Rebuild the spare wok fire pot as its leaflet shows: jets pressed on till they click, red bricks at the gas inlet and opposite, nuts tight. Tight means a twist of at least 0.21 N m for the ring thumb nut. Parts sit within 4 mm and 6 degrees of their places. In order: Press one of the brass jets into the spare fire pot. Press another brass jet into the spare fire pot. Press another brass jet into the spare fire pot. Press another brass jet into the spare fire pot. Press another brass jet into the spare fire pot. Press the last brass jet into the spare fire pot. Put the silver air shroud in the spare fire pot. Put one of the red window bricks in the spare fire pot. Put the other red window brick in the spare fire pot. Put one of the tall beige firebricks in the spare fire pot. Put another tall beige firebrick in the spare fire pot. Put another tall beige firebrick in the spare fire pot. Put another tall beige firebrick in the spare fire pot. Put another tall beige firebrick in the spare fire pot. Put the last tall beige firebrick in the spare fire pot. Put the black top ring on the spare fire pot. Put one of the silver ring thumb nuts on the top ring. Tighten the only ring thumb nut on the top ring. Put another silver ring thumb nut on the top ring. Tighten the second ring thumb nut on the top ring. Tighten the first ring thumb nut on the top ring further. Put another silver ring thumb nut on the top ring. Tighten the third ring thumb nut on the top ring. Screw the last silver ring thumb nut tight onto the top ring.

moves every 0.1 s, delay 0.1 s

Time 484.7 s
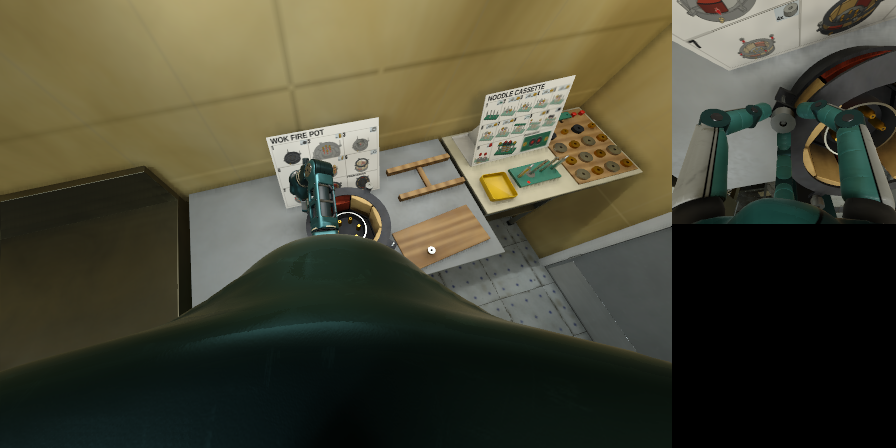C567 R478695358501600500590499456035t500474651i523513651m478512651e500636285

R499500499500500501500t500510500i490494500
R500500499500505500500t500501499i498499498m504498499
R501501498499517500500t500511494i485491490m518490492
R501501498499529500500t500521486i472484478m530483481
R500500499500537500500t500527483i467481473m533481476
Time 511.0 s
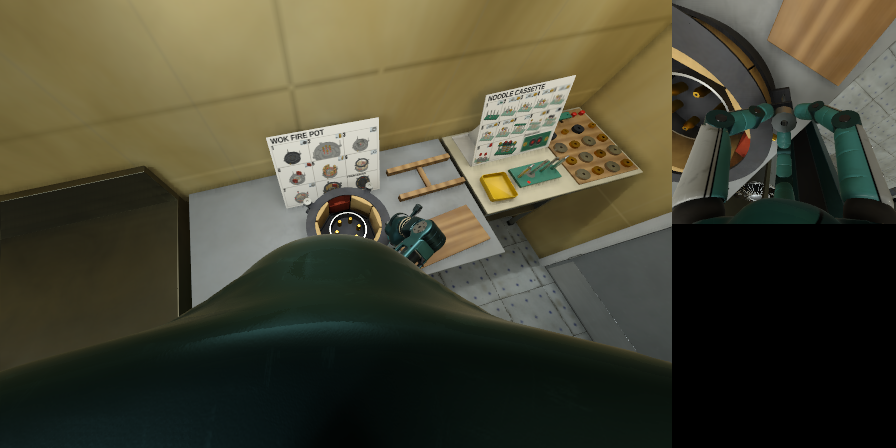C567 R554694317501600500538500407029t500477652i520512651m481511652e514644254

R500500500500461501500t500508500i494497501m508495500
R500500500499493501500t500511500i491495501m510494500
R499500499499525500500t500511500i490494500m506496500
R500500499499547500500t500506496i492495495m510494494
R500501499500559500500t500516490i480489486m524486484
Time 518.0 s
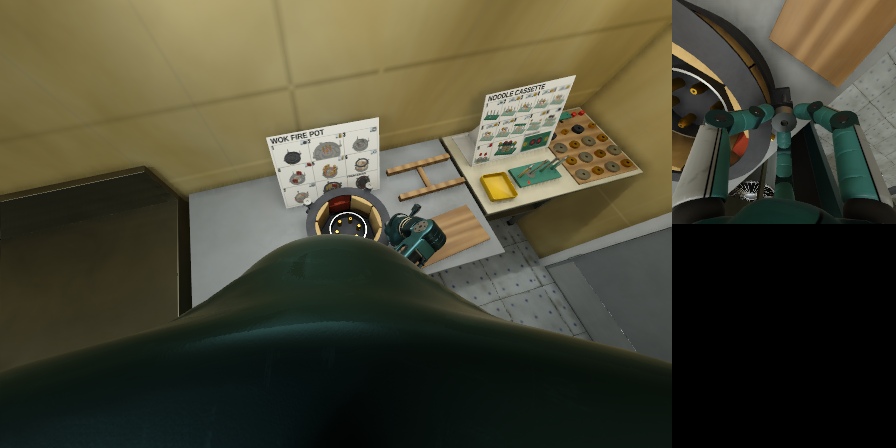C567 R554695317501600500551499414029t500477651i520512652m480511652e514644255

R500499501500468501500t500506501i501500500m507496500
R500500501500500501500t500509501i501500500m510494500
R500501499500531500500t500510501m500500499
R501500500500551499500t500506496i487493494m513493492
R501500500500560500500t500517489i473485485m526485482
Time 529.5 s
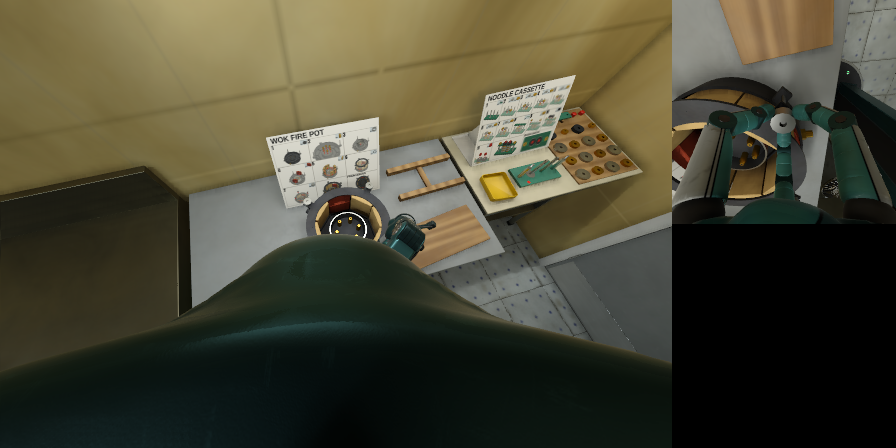C567 R554695317500600500467500406024t500479652i518510652m483510652e507645249

R500500501500441500500t500498500i501501500m498501500
R500500500500439500500t500494500i505503500m494503500
R501499500500439500500t500494500i507504500m493504500
R501499500500444501500t500503500i498499500m502499500
R500500500500470501500t500512500i490494500m509495500
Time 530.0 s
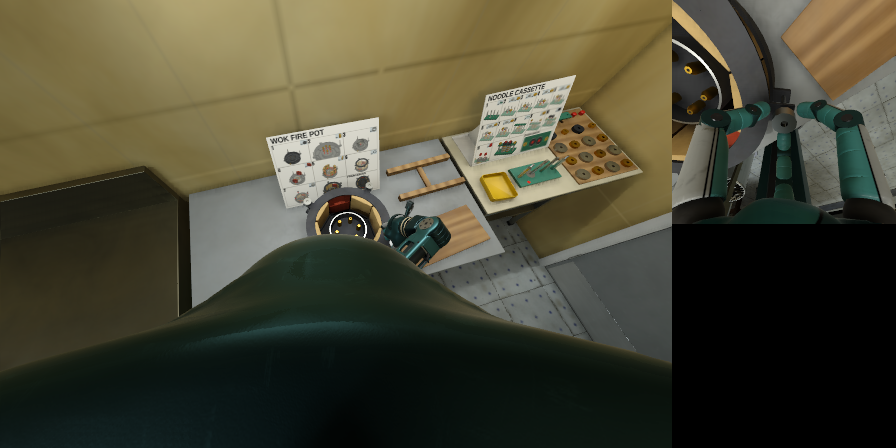C567 R554695317501600500562499422037t500472652i523513652m477513652e517644257

R500500500500502501500t500512500i490494500
R499501499499533501500t500503500i498499500m502499500
R500501499499552500500t500510494i488493492m514492491
R500501499500561500500t500521487i475485481m527484481
R500500499500562500500t500528482i466481473m534481473
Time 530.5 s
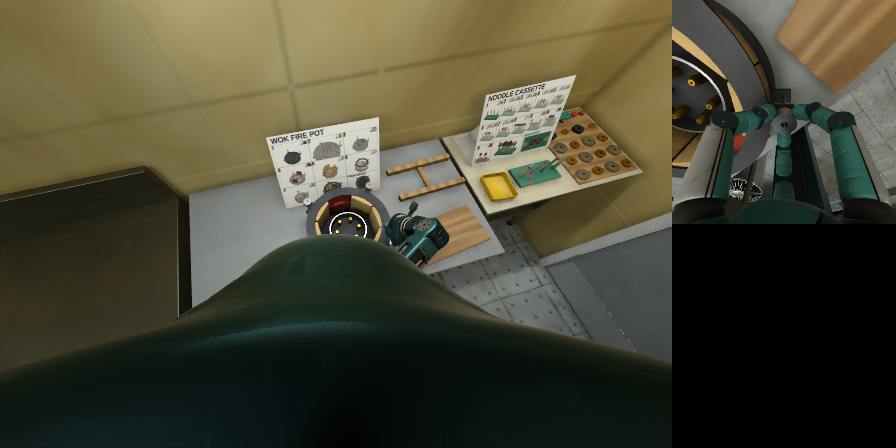C567 R554695317500600499541499409023t500480652i517510652m483510652e516644256

R500499499500560500500
R500499499500556499500t500526484
R499498499501538498500
R499498499501517499500
hold
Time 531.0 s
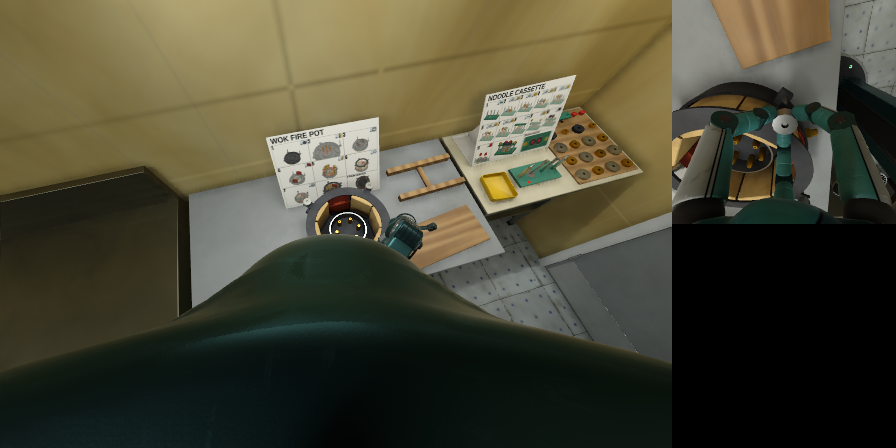C567 R554695317500600500457500410022t500481651i517510651m483510651e507645249

hold
R499498499500493499500t500522487i472484479m528484479
R499498499500482499500t500510495i487493493m513493493
R499499499500465500500t500499500i500500501m500500501
R500499499500451500500t500499500i501500500m499501500
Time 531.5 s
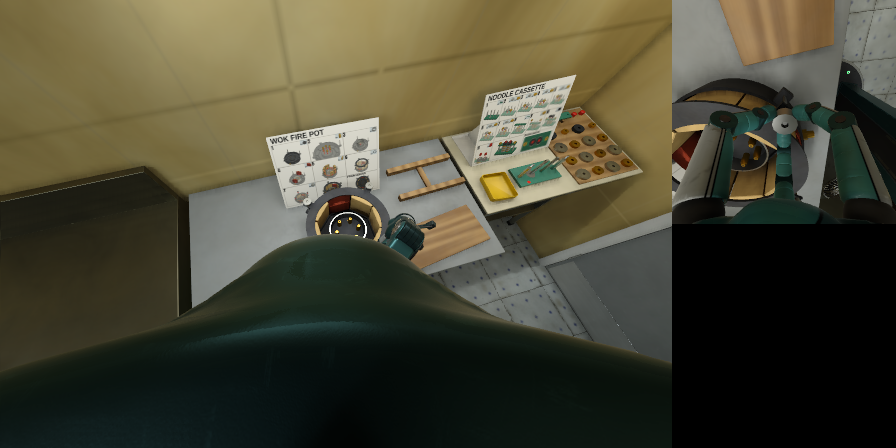C567 R554695317500600500466500406022t500481651i517510651m483510651e507645249

R500499499500442500500t500499500i501500500m499501500
R501499500500439500500t500499499i501501499m498501499
R501500501500438501500t500496500i503502500m497502500
R501500501500442501500t500498501i501500500m500500501
Rt500498501i501501501m506496501
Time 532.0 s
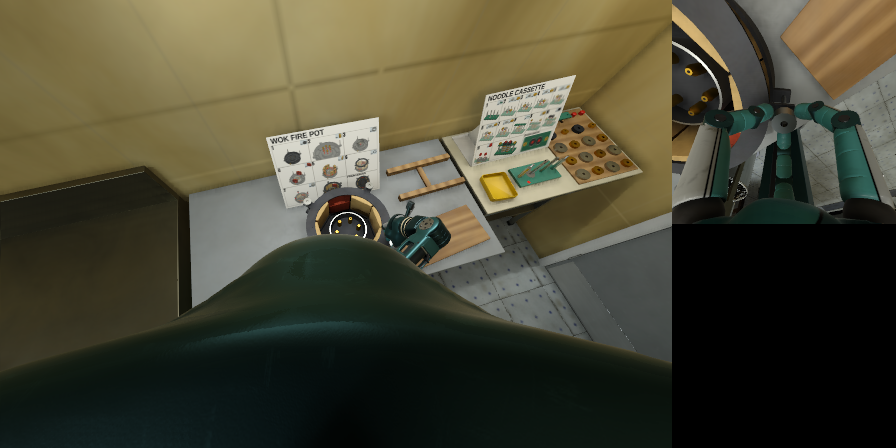C567 R554695317500600500569500427031t500476652i521512652m480512652e517644257

R500499500500499501500t500503499i495497498m504498498
R499500499499530500500t500515493i480489490m518489489
R499500500500551500500t500525487i469482479m530483478
R499500500500560500500t500527485i469482476m533481474
R499499500500562500500t500525486m532482476
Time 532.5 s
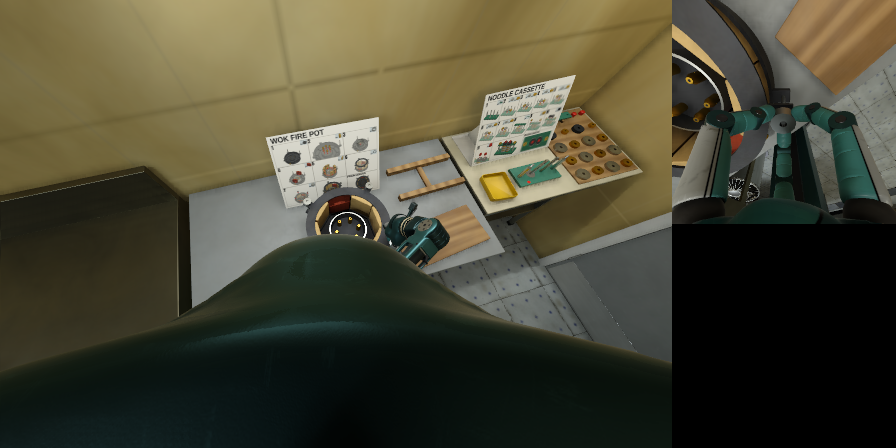C567 R554695317500600500543500410022t500480650i516509650m483510651e516644257

R499499501500560499500
R500499501500557499500t500523487i472484480m529483479
R500499501501535499500t500511496i486492493m514492493
R500499501501505499500t500499500i499500500m500500501
R500499500500476499500i501500500m499500500
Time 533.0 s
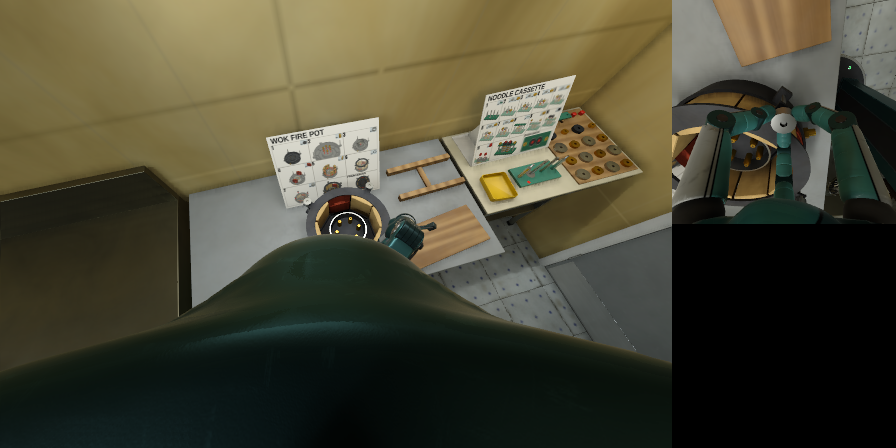C567 R554695317499600500462500408023t500479651i517510651m483510651e507645249

R500500500500455500500t500498499i501500499m499501499
R501500501500444500500t500498500i501501499m499501499
R501500501500440500500t500497500i502501500m497502500
R501500501500438500500t500495501i505503501m494503501
R500500500500438501500t500496502i504502502m497502501
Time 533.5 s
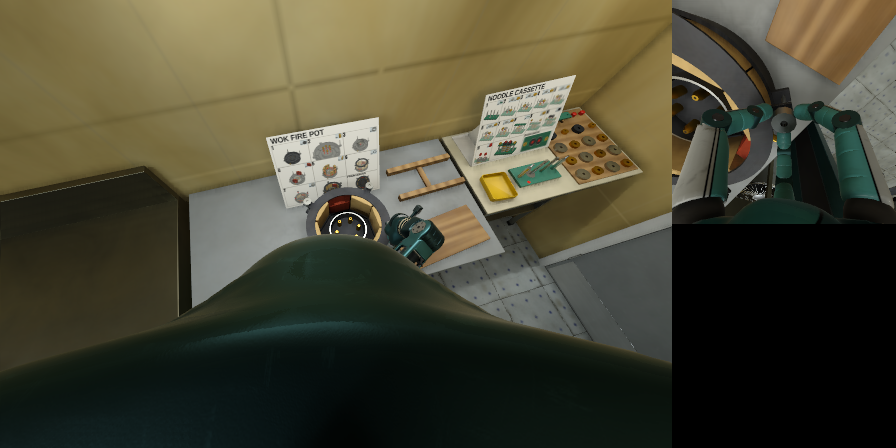C567 R554695317501600499545499411031t500475651i520511651m480512651e513644254

R500499500500459501500t500504502i497498502m504498501
R500500500500490501500t500510501i491495501m509495501
R500501500499522500500t500512500i490494500m510494500
R500500499499546500500t500503498i495497497m504498497
R499500499500558500500t500513492i482490488m519489487
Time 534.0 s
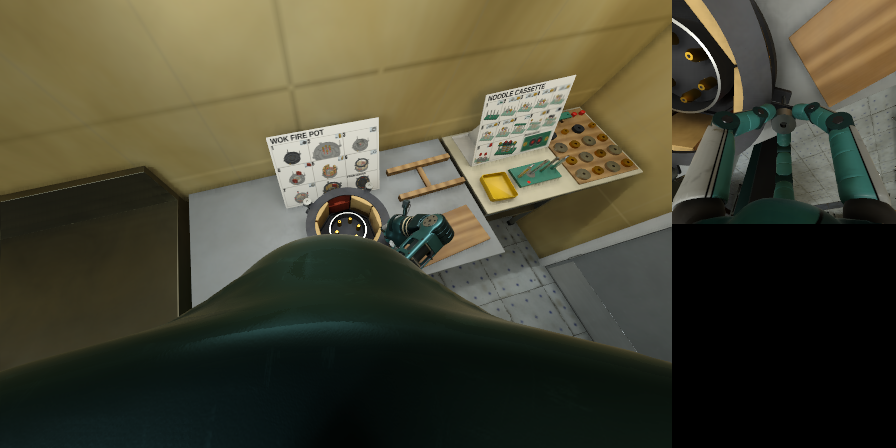C567 R554695317500600500573500431025t500480653i518510654m482511654e519643259

R499501499500562500500t500524485i470483477m531482476
R499500499500561499500t500527483i466481473m534480473
R499499499501559499500
R499498500501544499500t500515493i480489488m521488488
R499498500501515499500t500501500i498499500m502499500
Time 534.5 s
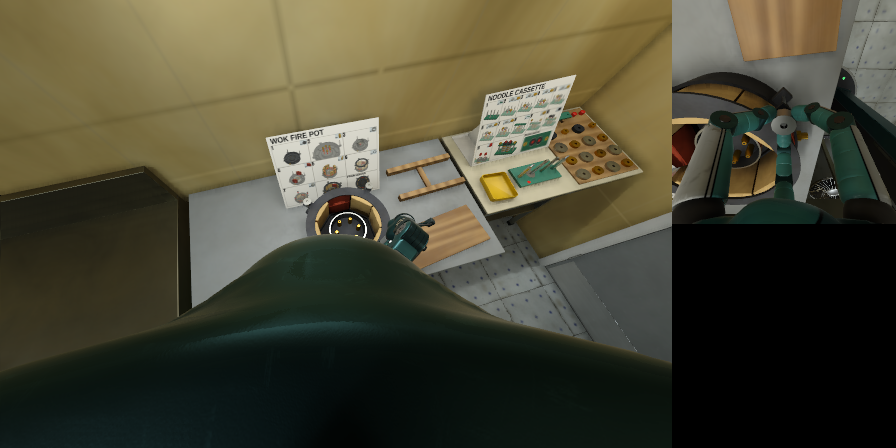C567 R554696317499600499469499405021t500481651i516509651m483510652e508645250

R499498500501485499500t500499500i501500500m499500500
R499499500500460500500t500498500i501501500m499501500
R499500500500446500500t500499499i501501499m499501499
R500500500500440500500t500499499i502501499m498501499
R501500500500439500500t500493500i507504500m494503500
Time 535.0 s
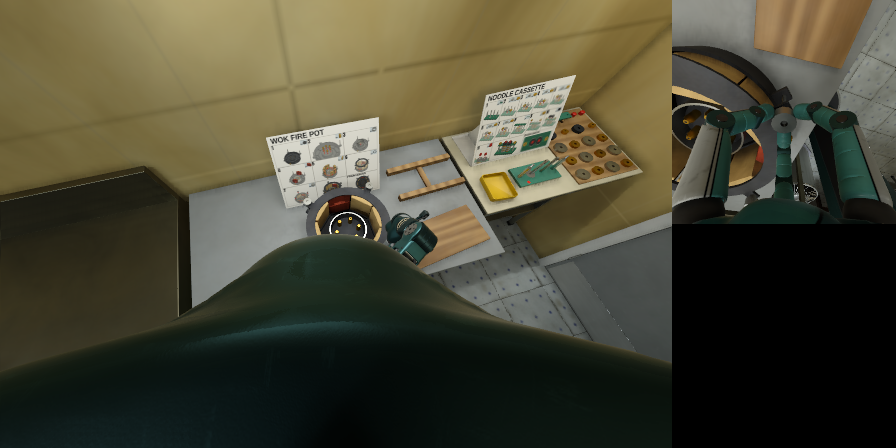C567 R554695317500600499508499400027t500478652i519511652m481511652e511645252

R501500501500438500500t500492501i508504500
R501499501500450501500t500503501i502501501m503498501
R500499501500480501500t500510501i501501501m509495501
R500500500500513500500t500511500i501500500m510494500
R500500499500540500500t500502499i497498499m502499498
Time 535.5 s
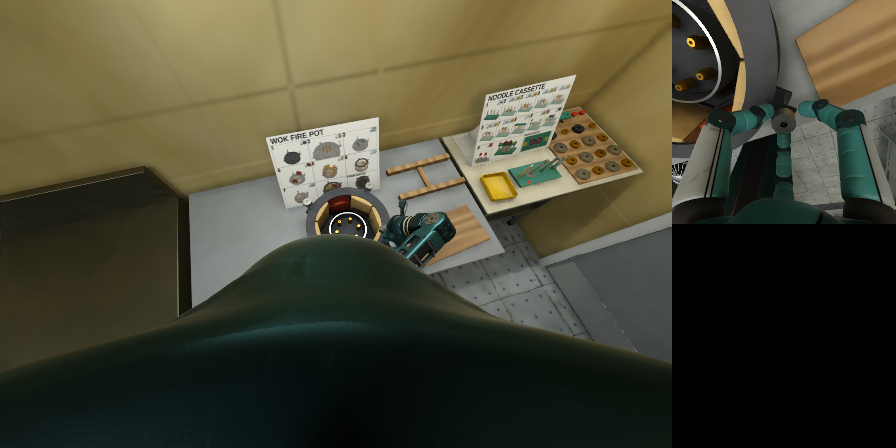C567 R554695317500600500579500439031t500479653i525514653m481511654e520642260

R500500499500555500500t500508495i485491494m513493492
R501500500500561500500t500519489i473484485m524486483
R501500501500560499500t500528483i467481477m531482476
R501500500500557499500i470482478
R501499500501550499500t500521488i477486485m524486484
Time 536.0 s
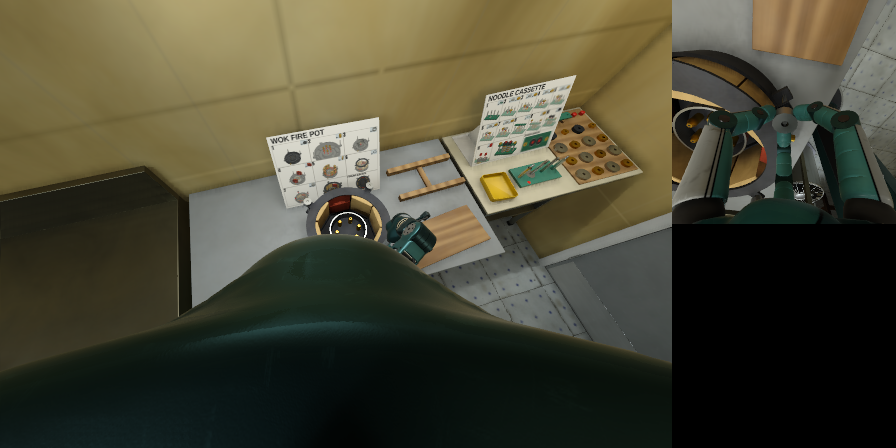C567 R554696317499600499493499400022t500481651i518510650m485509650e510645251

R501499500501525499500t500507497i492495496m509495496
R501499499500496499500t500499500i501500500m500500501
R501499499500468500500t500498500i501501500m499501500
R501500499500450500500t500498500i501501500m499501500
R501500500500441500500t500498500i502501500m499501499
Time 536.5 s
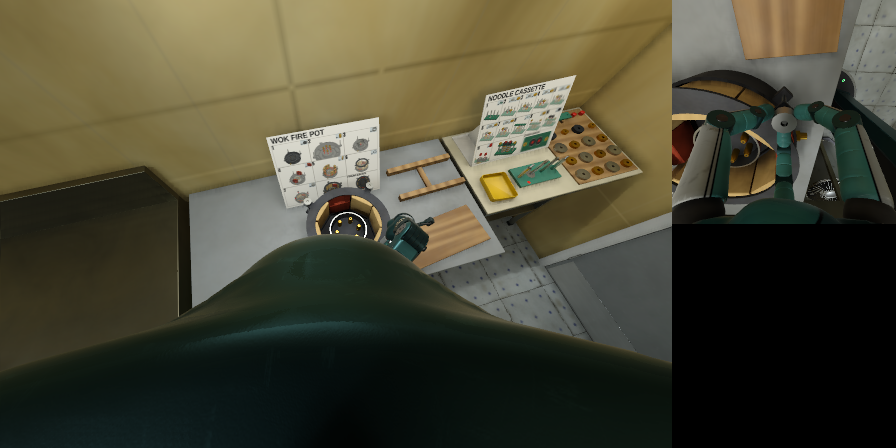C567 R554695317500600500488500401027t500478652i519511650m482510652e508645250

R500500500500438500500t500494500i505503500m495503499
R500500501500437501500i505503501m493504500
R500500501500441501500t500501501i501501502m499501501
R499499501t500509501i495497502m507496502
R498499500500498502500t500511501i492495501
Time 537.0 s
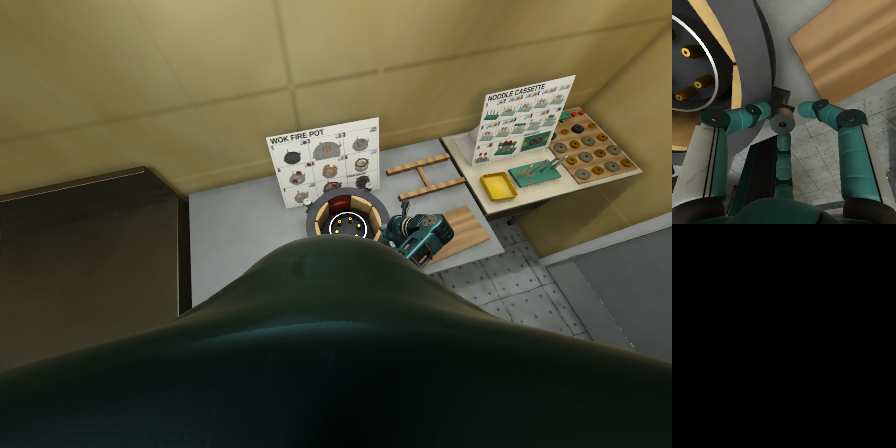C567 R554695317501600500575499433038t500473652i524514651m477514652e519643260

R499500499500529501500t500510500i490494500m510494500
R499500499500550500500t500504497i495497497m507496496
R499501499500560500500t500516491i483490489m521488486
R499501500500562500500t500527483i472484478m532481475
R499500500500559500500t500530481i469482475m535480472
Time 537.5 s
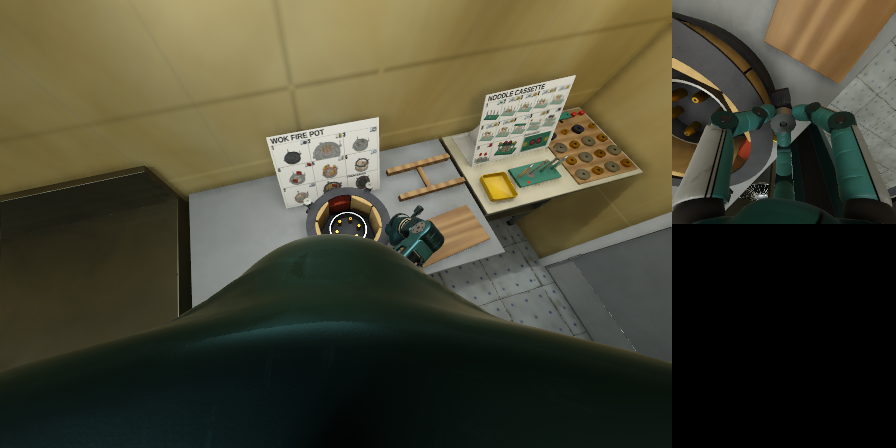C567 R554696317500600499522499403022t500480652i517510651m483510652e513644254

R499499500501556500500i470482477m534480473
R500498501501541499500
R500498501501520499500t500529482
Rt500526485i473484481m531482477
Rt500524487i476486484m527483480
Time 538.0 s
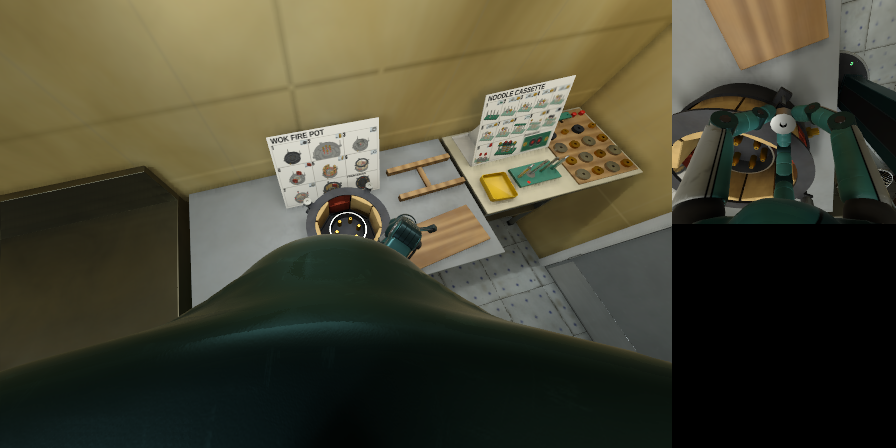C567 R554696317499600500456500410021t500480652i516509651m484510652e507645249

Rt500521488i480488487m524485483
Rt500523488i478487486m526484482
Rt500524486i476485483m528483479
Rt500512494i488492493m515491492
R500498501500498500500t500499500i499500500m500500501
R500498501500496500500i501500500m499500500
R500499501500496500500t500499500i501501500m499501500
R500500501500484500500t500499500i501501499m499501499
